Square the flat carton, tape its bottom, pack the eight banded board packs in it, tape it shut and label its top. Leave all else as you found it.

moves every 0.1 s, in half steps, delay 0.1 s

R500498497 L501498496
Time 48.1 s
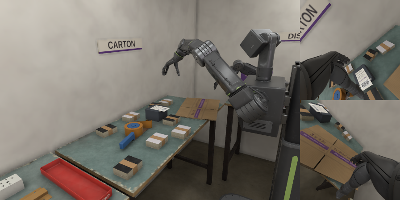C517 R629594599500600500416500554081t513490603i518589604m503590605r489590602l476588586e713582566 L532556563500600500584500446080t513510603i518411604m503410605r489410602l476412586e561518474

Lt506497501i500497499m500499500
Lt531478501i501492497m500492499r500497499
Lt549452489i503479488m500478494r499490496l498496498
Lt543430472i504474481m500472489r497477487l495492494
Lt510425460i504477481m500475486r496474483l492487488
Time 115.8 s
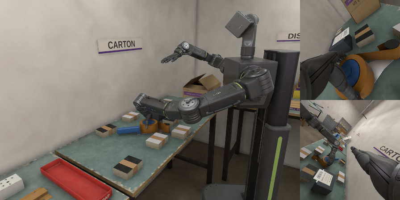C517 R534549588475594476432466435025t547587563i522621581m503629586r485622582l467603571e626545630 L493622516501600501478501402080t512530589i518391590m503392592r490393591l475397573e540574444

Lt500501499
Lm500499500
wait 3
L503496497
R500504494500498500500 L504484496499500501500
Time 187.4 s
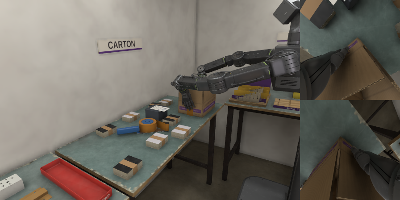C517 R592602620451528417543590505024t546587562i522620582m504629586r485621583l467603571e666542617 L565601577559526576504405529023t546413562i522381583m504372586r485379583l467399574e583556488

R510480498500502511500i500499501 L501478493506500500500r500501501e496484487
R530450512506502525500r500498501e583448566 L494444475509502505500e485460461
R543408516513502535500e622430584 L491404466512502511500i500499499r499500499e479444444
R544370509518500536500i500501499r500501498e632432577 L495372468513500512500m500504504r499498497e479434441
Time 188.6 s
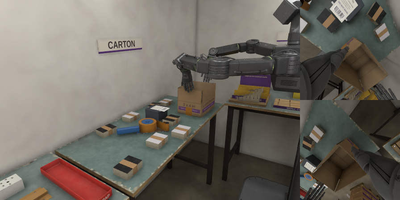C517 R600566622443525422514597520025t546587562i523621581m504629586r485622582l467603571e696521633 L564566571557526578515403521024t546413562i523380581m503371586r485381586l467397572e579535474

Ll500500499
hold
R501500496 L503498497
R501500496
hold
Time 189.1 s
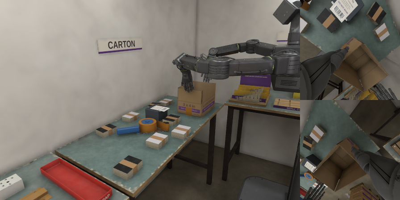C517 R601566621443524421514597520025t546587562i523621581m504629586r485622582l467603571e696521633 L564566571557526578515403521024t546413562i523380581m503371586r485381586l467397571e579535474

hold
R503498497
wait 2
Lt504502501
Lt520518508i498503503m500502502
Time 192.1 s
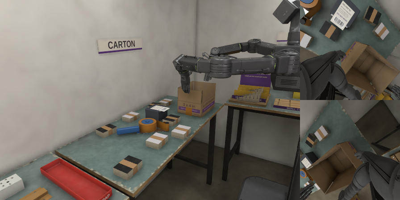C517 R607567622456534417494591541081t513469589i518610590m503611591r490611588l474605569e703520635 L560571556570535562538408509080t513531588i518390590m504390591r489389588l474395570e579533465

R558498512553444534500 L469534373509568551500e511472433
R558500512553444534500 L469532373509570551500e514480433
R560500510552444536500 L469532373509570551500
R560500510552444536500 L471534375509570551500
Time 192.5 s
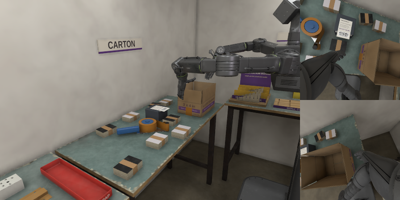C517 R617568625474552419461571558081t513469589i518610590m503611591r490611588l474605569e713520636 L555577535576554536562423485080t513531588i518390590m504390591r489389588l474395570e582530453

R558498509552444536500 L472534373509570551500
R560500507553444534500 L474534375509570551500
R560500507553444534500 L475534373508570552500
R562500507553444534500 L475534373508570552500
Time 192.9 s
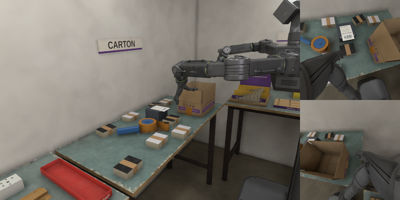C517 R627568627486571431430542558081t513469589i518610590m503611591r490611588l474605569e725523636 L550583513567574511569444454080t513531588i518390590m504390591r489389588l474395570e587532440

R562500507553444534500 L476534372508570552500
R562500507553444537500 L476534372509570551500
R562502507552444536500 L476534372509570551500
R564502506553444534500 L478536370509570551500
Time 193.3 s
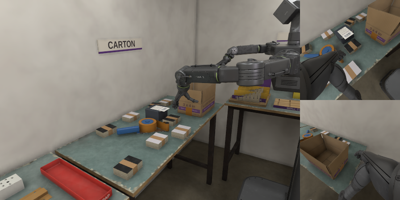C517 R637569629488587451409510539081t513469589i518610590m503611591r490611588l474605569e739527634 L545590492543590493558466426080t513531588i518390590m504390591r489389588l474395570e595534427

R564504506553444534500 L479536369508570552500
R564502506553442534500 L478536367508570552500
R564504506553442534500 L478536367508570552500
R564504506553444534500 L478538367508568552500
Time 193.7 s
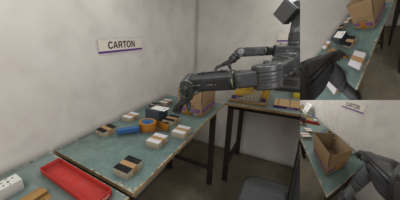C517 R647570631482595474402483507081t513469589i518610590m503611591r490611588l474605569e751532629 L541596470511599487532485406080t513531588i518390590m504390591r489389588l474395570e604535417

R562504507552446536500 L476538366508568552500
R548504505540458528500 L476538366508570552500
R530502504 L475538368508568552500
L481528399506552539500
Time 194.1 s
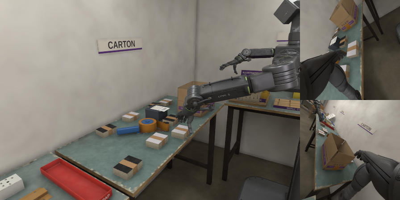C517 R655570632470595492408469477081t513469589i518610590m503611591r490611588l474605569e760535624 L536603448479598495496494400080t513531588i518390590m504390591r489389588l474395570e610535413

L488516441
R501500501 L497506477500514511500
hold
hold
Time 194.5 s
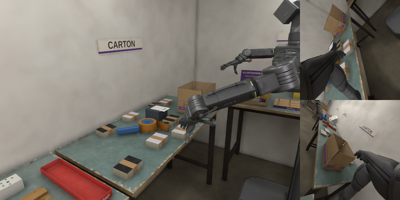C517 R655571632470595492408469475081t513469589i518610590m503611591r490611588l474605569e760535624 L534605441468595500484495401080t513531588i518390590m504390591r489389588l474395570e610535413

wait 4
R501500501 L501500501
hold
L501500501
hold
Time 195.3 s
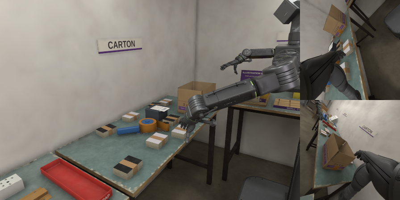C517 R655571633470595492408469476081t513469589i518610590m503611591r490611588l474605569e760535624 L534605441468595500484494402080t513531588i518390590m504390591r489389588l474395570e610535413

hold
B501502499
B503507494
B507515487
B512524478
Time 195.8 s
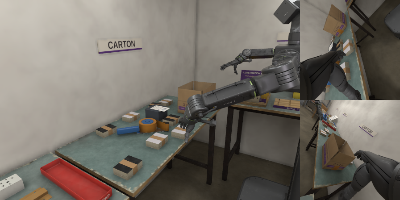C517 R655571633469595492408469477081t513469589i518610590m503611591r490611588l474605569e759535621 L532605443468595500482494402080t513531588i518390590m504390591r489389588l474395570e605535413

B517532471
B522540465
B525546459
B528551454
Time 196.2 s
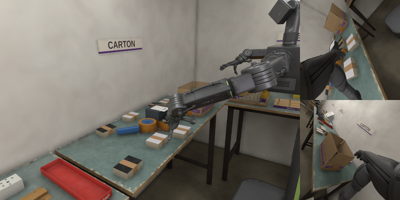C517 R651571629469595495406469485081t513469589i518610590m503611591r490611588l474605569e754535606 L511605451468595503473494404080t513531588i518390590m504390591r489389588l474395570e578535415

B530555450
B532558448
B532559447
B532559447
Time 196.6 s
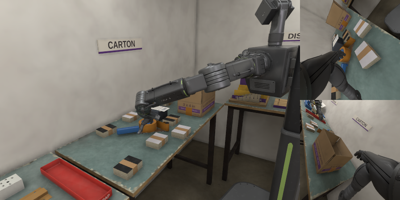C517 R645570623469595500405469500081t513469589i518610590m503611591r490611588l474605569e742535585 L479605469469595508459494409080t513531588i518390590m504390591r489389588l474395570e540535424

B532558447
B531555450
B528551454
B525546458
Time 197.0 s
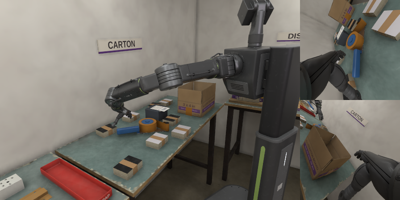C517 R637570619469595505406469515081t513469589i518610590m503611591r490611588l474605569e729535567 L450605493471595513445495417080t513531588i518390590m504390591r489389588l474395570e504535438

L506494500500500500500 B521540464
B517533471
B513525478
L504496499 B509516485
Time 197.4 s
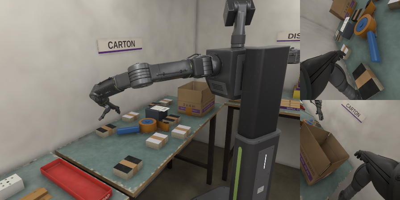C517 R632570617470595508408469524081t513469589i518610590m503611591r490611588l474605569e719535556 L433605511473595516437495423080t513531588i518390590m504390591r489389588l474395570e483535449

B504507493
hold
hold
hold
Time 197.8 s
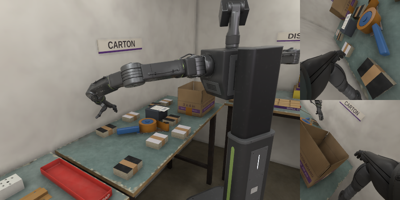C517 R632571617470595509409469526081t513469589i518610590m503611591r490611588l474605569e718535555 L430605514473595516435494424080t513531588i518390590m504390591r489389588l474395570e480535451

hold
hold
hold
hold
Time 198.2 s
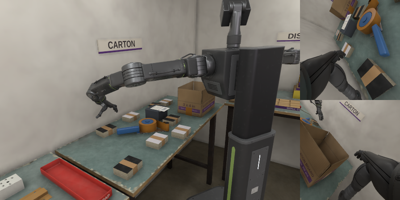C517 R632571617470595509409469526081t513469589i518610590m503611591r490611588l474605569e718535555 L430605514473595516435495424080t513531588i518390590m504390591r489389588l474395570e480535451

hold
hold
hold
L493540490501500499500
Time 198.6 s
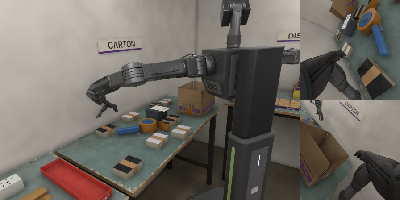C517 R632571617470595509409469526081t513469589i518610590m503611591r490611588l474605569e718535555 L430605514473595516435494424080t513531588i518390590m504390591r489389588l474395570e480535451

L485578480503500497500
L485596480503500497500
L491584486
L498554493
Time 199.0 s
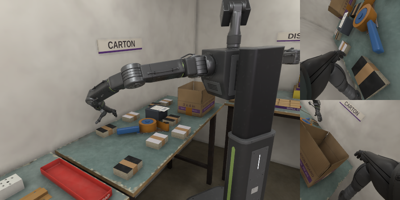C517 R632571617470595509409469526081t513469589i518610590m503611591r490611588l474605569e718535555 L428616512475595517435497424080t513531588i518390590m504390591r489389588l474395570e478539458

L501526496
hold
hold
hold
